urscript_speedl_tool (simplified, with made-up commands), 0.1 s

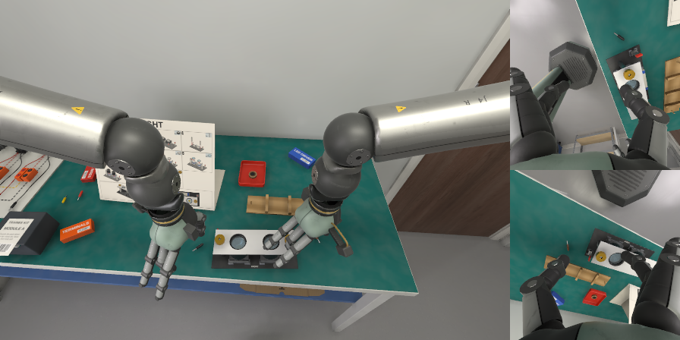R 130 539 264, -2 100 0, -90 -1 -44, 79, tips 0 -49 145, 23 101 131, 0 48 146, -23 102 129. L -153 526 234, 1 100 -1, 50 1 86, 79, tips 0 49 145, 23 -101 131, 0 -47 147, -23 -102 129. Base. Head 0 48. Camera 1531, 0 74 67, 100 0 0

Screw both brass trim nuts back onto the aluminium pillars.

right: speedl(in_tool([0.109, -0.011, -0.038, 0.02, 0.04, -1.41]), a=5)
right: rq_move(93)
right: set_thumb([0.000, 0.000, 0.000])
right: set_index([0.000, 0.000, 0.000])
right: set_middle([0.000, 0.000, 0.000])
right: set_ring([0.000, 0.000, 0.000])
left: speedl(in_tool([0.013, -0.069, -0.021, -0.01, 0.02, -0.43]), a=5)
left: rq_move(94)
left: set_thumb([0.000, 0.000, 0.000])
left: set_index([0.000, 0.000, 0.000])
left: set_middle([0.000, 0.000, 0.000])
left: set_ring([0.000, 0.000, 0.000])
set_base([0.000, 0.000, 0.00])
set_head([0.00, 0.00])
